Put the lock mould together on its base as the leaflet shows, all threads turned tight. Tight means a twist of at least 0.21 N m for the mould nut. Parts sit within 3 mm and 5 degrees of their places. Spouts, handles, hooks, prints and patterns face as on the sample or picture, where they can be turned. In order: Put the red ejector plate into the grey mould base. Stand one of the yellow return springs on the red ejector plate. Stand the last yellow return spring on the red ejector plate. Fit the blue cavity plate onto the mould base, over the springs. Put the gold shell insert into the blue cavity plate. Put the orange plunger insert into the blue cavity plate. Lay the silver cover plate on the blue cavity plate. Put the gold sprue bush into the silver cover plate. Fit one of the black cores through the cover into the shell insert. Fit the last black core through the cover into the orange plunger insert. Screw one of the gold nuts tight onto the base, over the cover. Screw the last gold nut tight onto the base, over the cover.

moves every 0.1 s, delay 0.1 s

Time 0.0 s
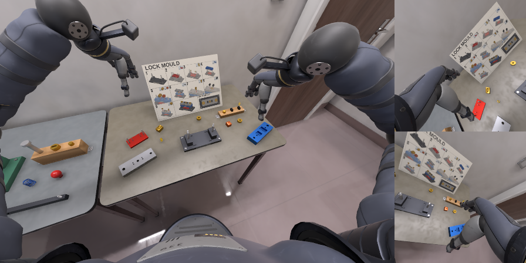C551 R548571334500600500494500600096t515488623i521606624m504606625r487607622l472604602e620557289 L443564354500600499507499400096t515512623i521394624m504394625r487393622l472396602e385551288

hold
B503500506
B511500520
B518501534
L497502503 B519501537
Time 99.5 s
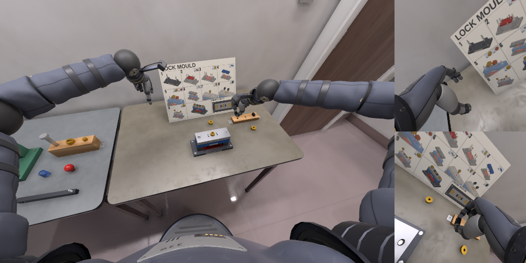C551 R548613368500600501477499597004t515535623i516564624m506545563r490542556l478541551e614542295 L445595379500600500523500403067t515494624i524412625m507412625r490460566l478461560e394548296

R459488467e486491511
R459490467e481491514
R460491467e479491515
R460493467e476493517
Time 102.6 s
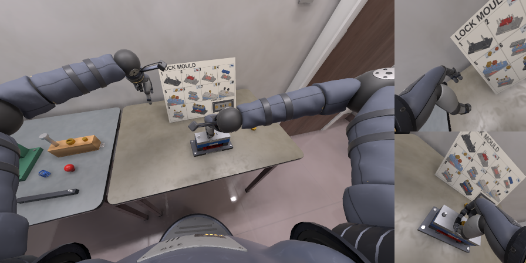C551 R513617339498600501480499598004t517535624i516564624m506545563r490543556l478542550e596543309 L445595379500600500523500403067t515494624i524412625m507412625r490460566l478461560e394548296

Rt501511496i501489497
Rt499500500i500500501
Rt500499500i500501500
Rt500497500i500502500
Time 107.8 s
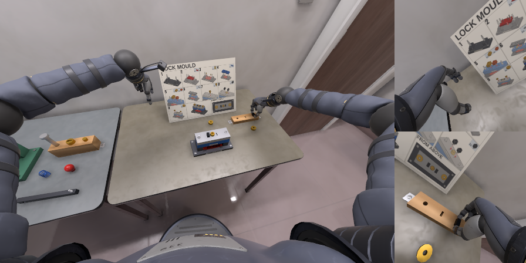C551 R584634390500600500477500597008t516530625i516563626m507543574r490540566l478539559e614554297 L445595379500600500523500403067t515494624i524412625m507412625r490460566l478461560e394548296

Rt501510497i502489497m500500499r500500499l501500499
Rt502520493i503481492m500500497r500500497l501500497
R500499500t503526490i504475489
R500492500m500500497r500500497
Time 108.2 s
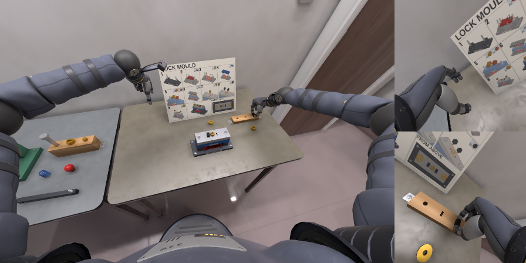C551 R584634390500600500477500597006t515531624i515561626m507544573r490540565l479539558e614554297 L445595378500600500523500403067t515494624i524412625m507412625r490460566l478461560e394548296

R499485498m500500497r500500497l501501497
R489479492t504524491i498475489m500500497
R478473485t505524491m500500497r500500497
R468475475t504522491i498481491m500500497r500501497l500500498
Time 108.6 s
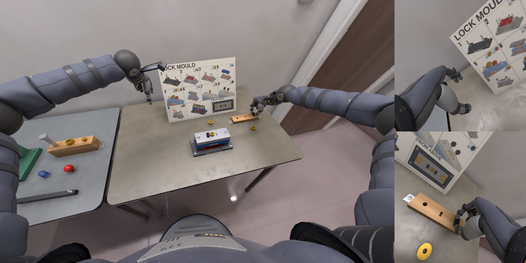C551 R582630388500600500477500597000t513536623i521555624m507544569r490540561l479540555e614551295 L445595378500600500523500403067t515494624i524412625m507412625r490460566l478461560e393548295

R463481470e506484492
R460485468t506523491i502483492m500500497r500501497l500501498e504484493
R459486467t504516494i499487494m500500497
R458486466t505515494r500501498l500501499
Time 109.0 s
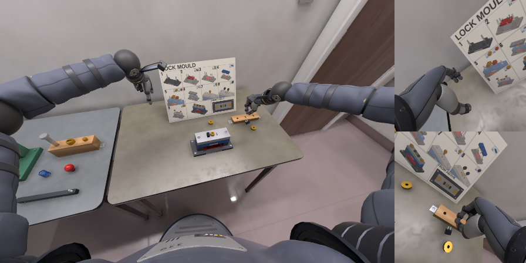C551 R567620377500600501477500597000t512543621i521548622m507544566r490541558l479540552e618544292 L445595378500600500523500403067t515494624i524412625m507412625r490460566l478461560e394548296

R466489473t504498504i498506504m500500510r500499509l500498508
R483495487t504498503i498505503l500498508
Rt504501502i498502502
Rt503505499i500497499
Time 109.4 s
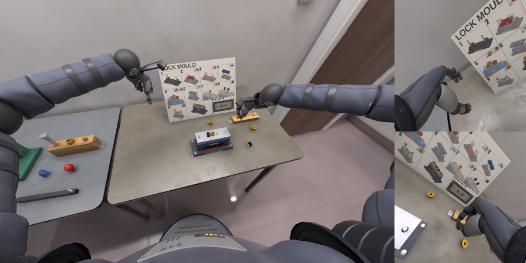C551 R554615366501600501477500597000t513540624i517552625m507543572r490540564l479539558e618542292 L445594379500600500523500403067t515494624i524412625m507412625r490460566l478461560e394548297

R500500500500500500500t502515495i502487495m500500498r500500498l501501498
Rt503524489i504478489m500500497r500500497
Rt502515495i502487495m500500497l501501497
R501500499t502508497i501492497m500500498r500500498
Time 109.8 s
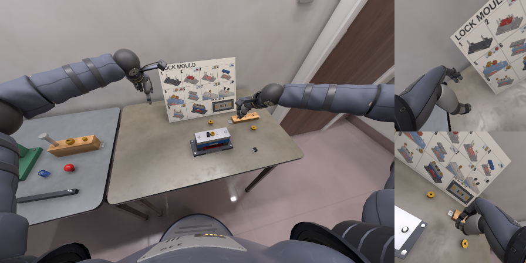C551 R553616366501600500477500597000t513543624i517551625m507544572r490540564l479539558e617542292 L445594379500600500523500403067t515494624i524412625m507412625r490460566l478461560e394548296

R505502495500500501500t503500499i501499499r500500499
R509504490499500503500t502488500i500512501m500500502r500500502l500500502
R514508484498500508500t501480500i499520501m500500503l500499503
R520510480497501513500t500481501i498519501m500500503
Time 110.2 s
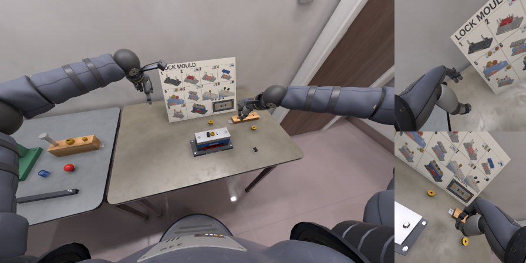C551 R555616364498600500477500597000t514540624i517554625m507544571r490540563l479540557e620543289 L445595378500600500523500403067t515494624i524412625m507412625r490460566l478461560e394548296

R523511478496501516500r500500502
R523512477496500517500t500496500i499503500l500500501
R523513476496500517500
R523513476495500517500
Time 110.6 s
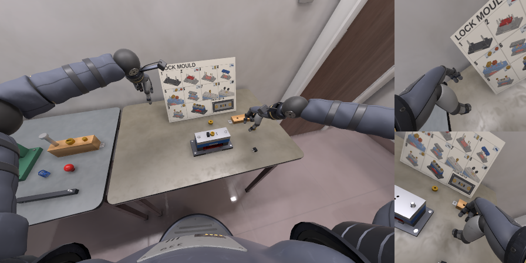C551 R563621354476597495478500597022t514521624i515572626m507544574r490540566l479539559e630549274 L445594379500600500523500403067t515494624i524412625m507412625r490460566l478461560e394548296

R523512477495501517500t501501500i500499499
R523512477496501517500t500501500
R522512477497500517500
R520511479497500515500
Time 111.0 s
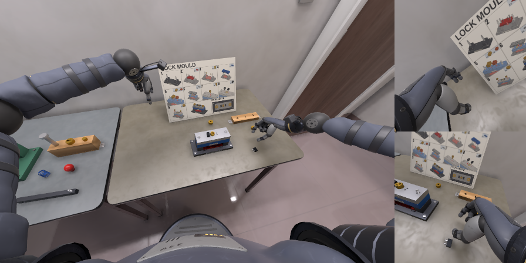C551 R573626343452587489479501598020t515522624i515571625m507544574r490540566l479539560e635554260 L445594379500600500523500403067t515494624i524412625m507412625r490460566l478461560e394548296

R515508484498500510500
R510505489499500505500
R505503494
R501500498500500501500
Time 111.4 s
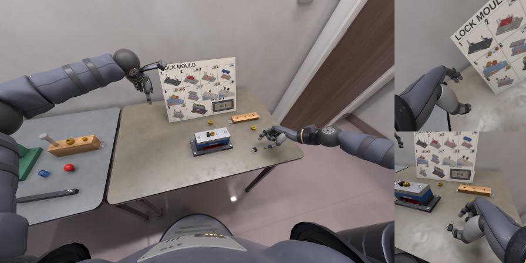C551 R579630336439578487479500598020t515522624i515571625m507544574r490540566l479539560e637556252 L445594379500600500523500403067t515494624i524412625m507412625r490460566l478461560e394548296

hold
hold
hold
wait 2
R497504499500498500500
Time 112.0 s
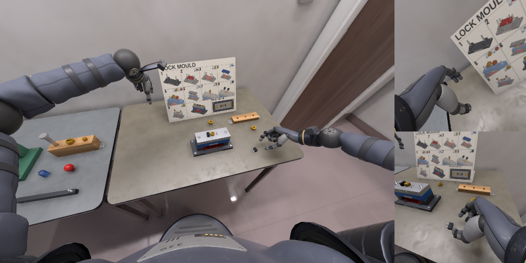C551 R580630335438578487479500598020t515522624i515571625m507544574r490540566l479539560e637556252 L445594379500600500523500403067t515494624i524412625m507412625r490460566l478461560e394548296

R494509499500495500500
R491513499500493500500
R489514499500493500500
R490513498500495499500
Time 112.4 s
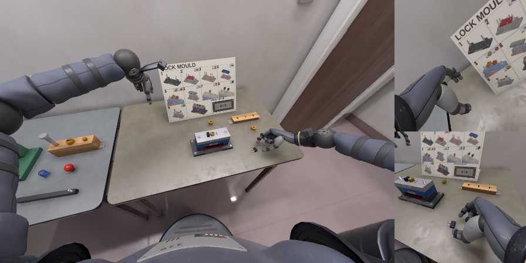C551 R577634335439578482472500596020t515522624i515571625m507544574r490540566l479539560e636557256 L445594379500600500523500403067t515494624i524412625m507412625r490460566l478461560e394548296

R492510497
R493508497
R494507498
R497504499
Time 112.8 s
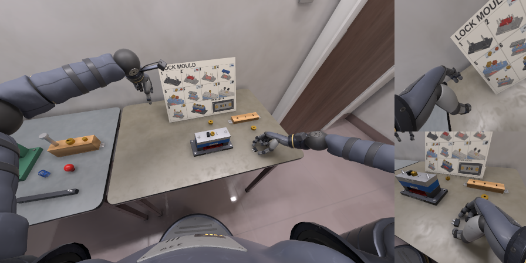C551 R573639334441578481469500595020t515522624i515571625m507544574r490540566l479539560e635558259 L445594379500600500523500403067t515494624i524412625m507412625r490460566l478461560e394548296

hold
hold
Rt499504500i500496500
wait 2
Rt499504500i500496500
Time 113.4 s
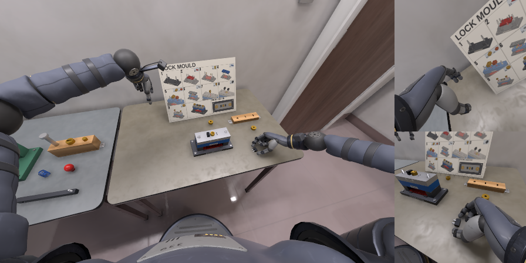C551 R573639334441578481469500595017t516524624i515569625m507544574r490540566l479539560e635559260 L445594379500600500523500403067t515494624i524412625m507412625r490460566l478461560e394548296

Rt499504500
Rt499504500i500496500
Rt499504500i500496500
Rt499504500i500496500
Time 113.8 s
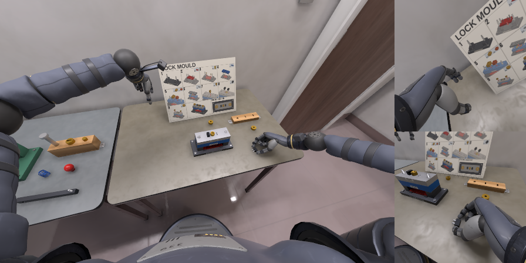C551 R573639334441578481469500595011t517528624i516566625m507544574r490540566l479539560e635559260 L445594379500600500523500403067t515494624i524412625m507412625r490460566l478461560e394548296

Rt499504500i500496500
Rt498505500i500495500
Rt499509497i501491497m500500499r500500499l500500499
Rt500518493i502482493m500500497r500500497l500500497
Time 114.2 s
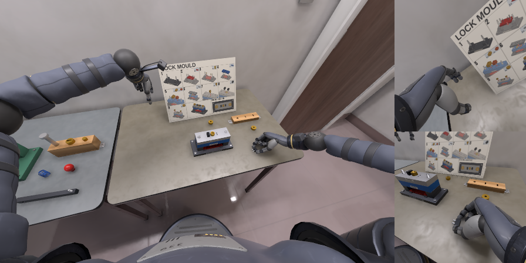C551 R573639334441578481469500595007t516531625i516563626m507544574r490540566l479539560e635559260 L445594379500600500523500403067t515494624i524412625m507412625r490460566l478461560e394548296

Rt501525489i504476489l501500497
Rt501525490m500500497r500500497
R500497500m500500497r500500497l501501497
R500490499m500500497
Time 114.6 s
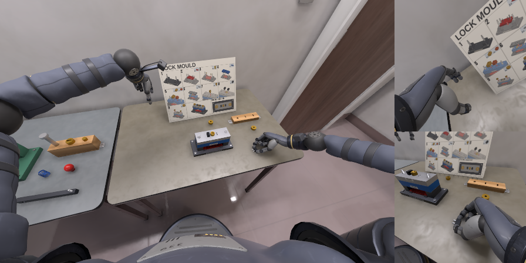C551 R573639334441578481469500595005t516532624i515561625m507544571r491540563l479539557e635559260 L445594379500600500523500403067t515494624i524412625m507412625r490460566l478461560e394548296

R496482500500500498500t502521492i504480492m500500497r500500497l500500498
R490476500502500492500t501514496i502487496m500500497r500500497l500500498
R485473501504500488500t501512497i501488497m500500497l500500498
R484478502504501487500m500500497r499501497l500501498
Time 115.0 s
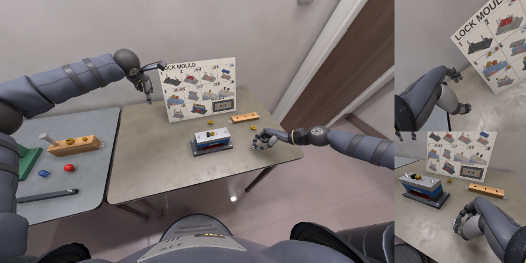C551 R570631334447583482469501595006t516532624i516562625m507544567r491540559l479540553e636556257 L445594379500600500523500403067t515494624i524412625m507412625r490460566l478461560e394548296

R484484502504501486500t501515496i502485495m500500497
R484487502504501486500t502517494i503483493m500501498l500501499
R485488502505501486500t502515495i503485494m500501498r500501499l500501499e497493511
R480487502506501482500t501511497i501490497
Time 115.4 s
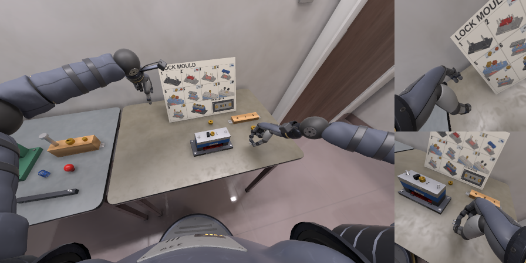C551 R564624335465593488470501595006t516532624i515561625m507545563r490541557l478541552e636554258 L445595378500600500523500403067t515494624i524412625m507412625r490460566l478461560e394548296

R472484503507501477500i502490497r500502499l500501499
R466482505508502473500t501514496i502486496
R462481506509502470500t502517494i503483494e463479569
R459482506510502469500t502519493i503481493e444473579
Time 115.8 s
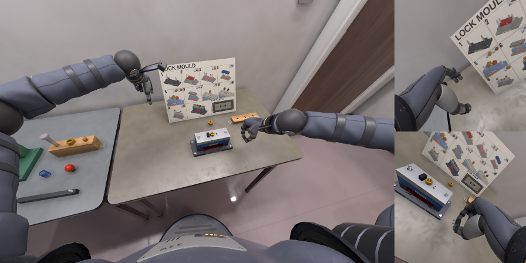C551 R552618337500600499472501596006t516532624i516562625m507545562r490543556l478542551e630550273 L445595379500600500523500403067t515494624i524412625m507412625r490460566l478461560e394548296

R459485506509502469500t502522492i503478491e429473577
R458488505508501469500t502524491i504475490e414477569
R458492505508502468500e403484558
R459495505508502468500t502520493i503479492e401492543
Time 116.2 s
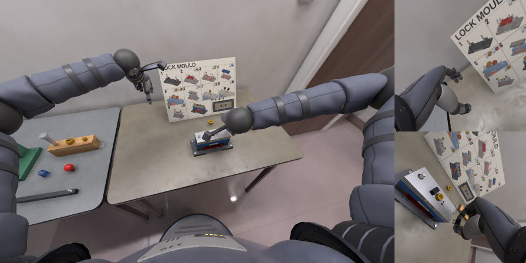C551 R536611340546588512475500597005t516533624i519562626m507545562r490543556l478542551e601538305 L445594378500600500523500403067t515494624i524412625m507412625r490460566l478461560e394548296

R463502503507501473500t504518494i496482492e413503527
R470508502505500479500t508515495i496484494e430508514
R483512501503500488500t506511497i500490497
R494513501t502511497
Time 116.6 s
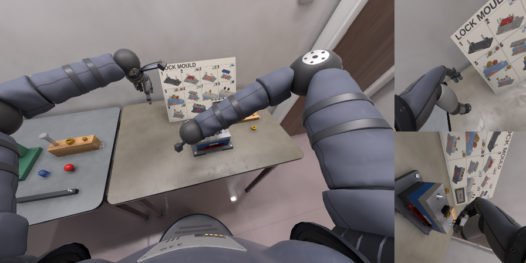C551 R523611342575564518477501597006t518532624i515561625m507545562r490543556l478542551e564538319 L445594378500600500523500403067t515494624i524412625m507412625r490460566l478461560e394548296

R499508500t499511497
hold
hold
R500500500
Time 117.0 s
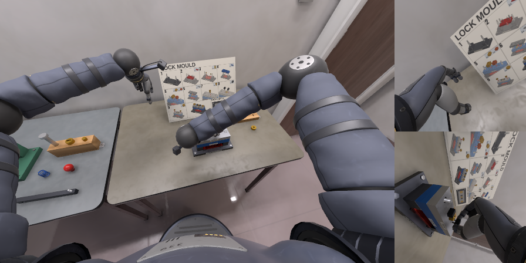C551 R522614342575563518477500597006t518532624i515562625m507545562r490543556l478542551e559541320 L445594378500600500523500403067t515494624i524412625m507412625r490460566l478461560e394548296

hold
hold
hold
hold
hold
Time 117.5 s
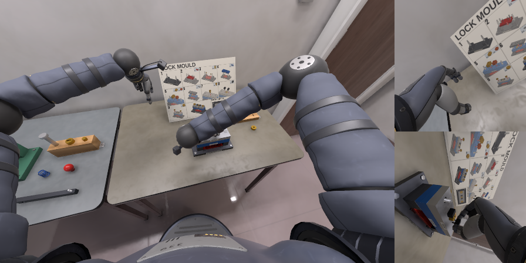C551 R522614342575563518477500597006t518532624i515562625m507545562r490543556l478542551e560541320 L445594379500600500523500403067t515494624i524412625m507412625r490460566l478461560e394548296

R500500500500500499500
R499500500497499498500
R498501501495498497500
R499502501t499511496i502489496
R500504500499499500500
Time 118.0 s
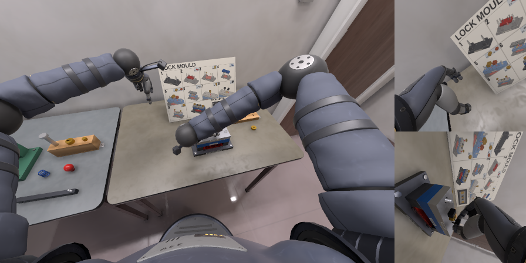C551 R521614342577562517475505597006t518532624i515562625m507545562r490543556l478542551e559541320 L445594379500600500523500403067t515494624i524412625m507412625r490460566l478461560e394548296

R500505500
R500505500
R500505500
R500504499
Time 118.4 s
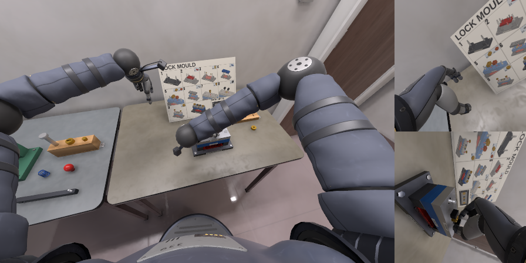C551 R521616342577562517474506597007t517532624i516562625m507545562r490543556l478542551e559542320 L445594379500600500523500403067t515494624i524412625m507412625r490460566l478461560e394548296

R500502499
hold
Rt500513497i502486496
Rt500516495i503484494
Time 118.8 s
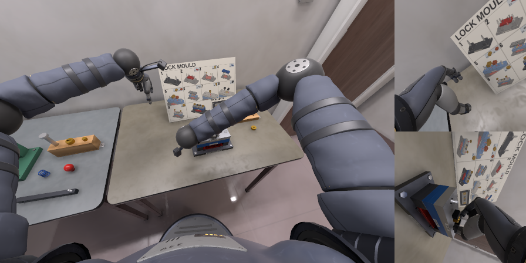C551 R521617342577562517474505597006t517532624i515562625m507545562r490543556l478542551e559543320 L445594379500600500523500403067t515494624i524412625m507412625r490460566l478461560e394548296

R500502500t500512496i502487496
Rt500503499i500496499
Rt500499500i500501500
Rt501498500i500503500
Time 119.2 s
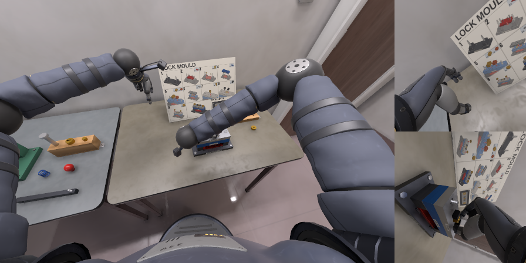C551 R521617342577562517474505597007t516531624i515562625m507545562r490543556l478542551e559543320 L445594379500600500523500403067t515494624i524412625m507412625r490460566l478461560e394548296

R500501500t500497500i500504500
R500500500499500500500t500496499i500506500m500500501
R500498500t500495500i500507501m500500502r500499502l500499501
R500493500t499497500i500507501m500498507r500498506l501498505
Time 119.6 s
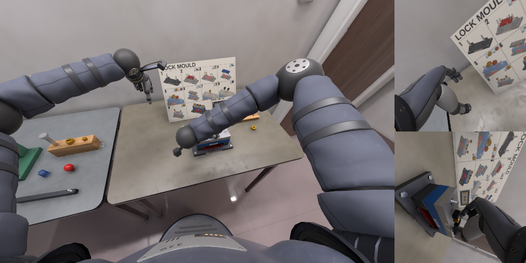C551 R521617342577562516475506597013t516527624i515566625m507545563r490543556l478542551e559543320 L445594379500600500523500403067t515494624i524412625m507412625r490460566l478461560e394548296

R500487501500500501500i500503500m499499508r500498505l500498504
R501484502499498504500i499500500m499499508r500497505l501498506
R501485504498496509500i500499500r500498503
R502489506497495513500r500499503l501500504e530487494
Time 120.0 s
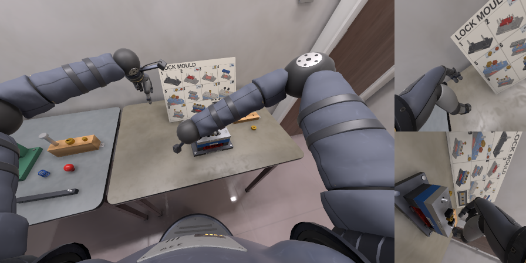C551 R521612343573566517472506596017t516525624i515571625m506543572r490539562l478539557e562540319 L445594379500600500523500403067t515494624i524412625m507412625r490460566l478461560e394548296

R503491509496494516500m500500502l500500502
R503492510495493517500
R502493511494493516500r500501501
R502495511494493516500r500501501
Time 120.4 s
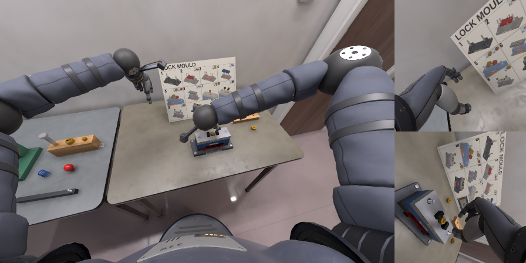C551 R521609347554582519462504592017t516525624i515570625m506543574r490539564l478539559e577536316 L445594379500600500523500403067t515494624i524412625m507412625r490460566l478461560e394548296

R502496512494493517500r500501501
R503497513493493516500
R503497513493494516500r500500501
R502498512492494516500e527506486
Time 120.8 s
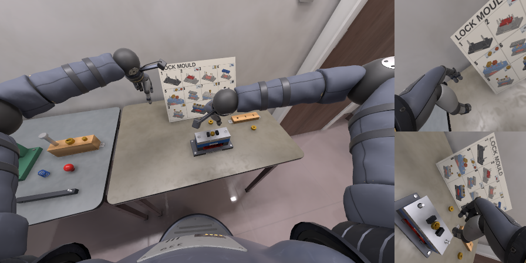C551 R521607352531594514452503587017t516525624i515570625m506543574r490540566l478539559e594538310 L445594379500600500523500403067t515494624i524412625m507412625r490460566l478461560e394548296

R502499513492493515500
R502499513492493514500
R502499512492494513500
R502499511495496510500
